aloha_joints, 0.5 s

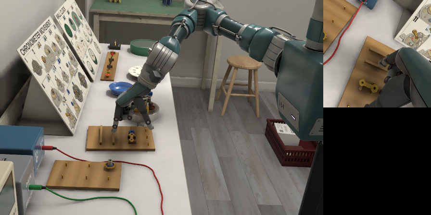R joints 107 53 -114 120 66 -64 85, 508 -128 57, -13 14 -98, 98 -14 -15, 66, tips 15 -9 124, 15 100 126, 6 43 74, -10 40 66, -21 40 59. Torso joints 642. Camera 600 920 623, -15 -89 -43, -99 13 8
[1.864, 0.917, -1.984, 2.086, 1.149, -1.121, 1.480, 0.68, 0.015, -0.009, 0.124, 0.015, 0.100, 0.126, 0.006, 0.043, 0.074, -0.010, 0.040, 0.066, -0.021, 0.040, 0.059, 0.642]

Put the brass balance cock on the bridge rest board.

[1.897, 0.728, -2.030, 2.081, 1.079, -1.341, 1.544, 0.59, 0.014, -0.003, 0.124, 0.015, 0.097, 0.125, 0.005, 0.043, 0.074, -0.010, 0.040, 0.067, -0.021, 0.039, 0.059, 0.644]
